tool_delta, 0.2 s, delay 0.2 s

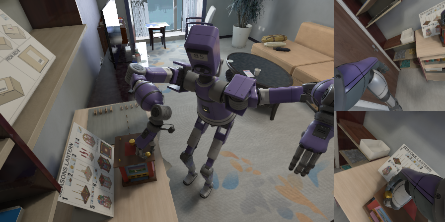R -118 684 520, 4 100 2, -85 5 -52, 17, tips 14 30 124, 24 63 125, 6 62 125, -10 40 63. L 427 525 372, 0 100 0, 66 0 75, 96, tips 15 12 123, 21 -106 124, 4 -106 125, -13 -107 122. Base. Camera 893, -3 63 77, 100 4 0

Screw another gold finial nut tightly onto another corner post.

R500501500500502541484t504530488i498486495m499487494r500500495 L500500500 B500500500
